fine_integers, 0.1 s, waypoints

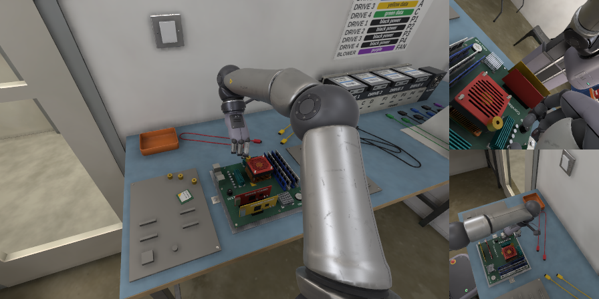R 464 -293 87, 0 0 -100, -94 33 0, 13, tips 14 22 91, 14 58 92, 5 36 62, -8 34 55. Base. Head -30 42. Camera 124 -43 477, 64 -37 -67, -50 -87 0
46436,-29265,8678,-18105,25648,-45,1287,1416,2150,9056,1412,5772,9160,531,3623,6210,-803,3367,5507,0,0,0,-5248,7324

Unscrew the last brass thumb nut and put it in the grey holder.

46087,-29928,8274,-10080,29748,-31,1318,1403,2107,9032,1467,5827,9170,533,3656,6138,-803,3404,5468,63,54,-6,-5269,7324
